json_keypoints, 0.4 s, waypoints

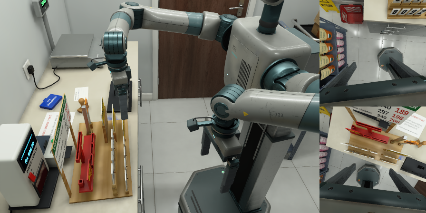R 602 -15 284, 0 0 -100, 0 -100 0, 128. L 385 356 284, 0 0 -100, 0 -100 0, 128. Base. Camera 681 780 937, -22 -73 -64, -96 27 1
{"right": {"points": [602.5, -14.8, 404.2, 602.4, 58.9, 284.0, 602.2, -89.1, 284.4]}, "left": {"points": [385.6, 356.1, 403.8, 385.5, 281.6, 284.1, 385.3, 429.6, 283.5]}, "base": [0.0, 0.0, 0.000]}

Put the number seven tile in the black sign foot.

{"right": {"points": [601.9, -16.3, 404.3, 602.0, 57.8, 284.3, 601.8, -90.2, 284.3]}, "left": {"points": [385.2, 354.6, 404.3, 385.3, 280.5, 284.3, 385.1, 428.5, 284.2]}, "base": [7.5, 34.4, 0.000]}
